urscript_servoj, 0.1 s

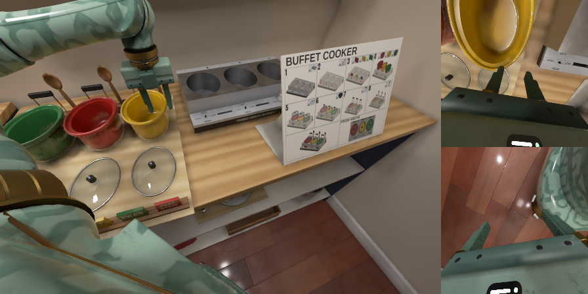R joints 31 32 -123 57 -141 21 -110, 83 -323 363, -26 0 -97, -1 100 0, 110. L joints 138 77 -114 116 142 -119 125, 426 386 987, 0 0 -100, 73 -69 0, 44. Torso joints 234. Base. Head 30 50. Camera 178 39 1263, 56 32 -77, 50 -87 0
servoj([0.5457, 0.5595, -2.1508, 0.9948, -2.4654, 0.3716, -1.9224]) # right
rq_move(0) # right
servoj([2.4061, 1.3408, -1.9851, 2.0232, 2.4772, -2.0735, 2.1795]) # left
rq_move(154) # left
set_torso([0.234])
set_base([0.000, 0.000, 0.0000])
set_head([0.5245, 0.8731])

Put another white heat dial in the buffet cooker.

servoj([2.3996, 1.3685, -1.9698, 1.8851, 2.4838, -2.1477, 2.0631]) # left
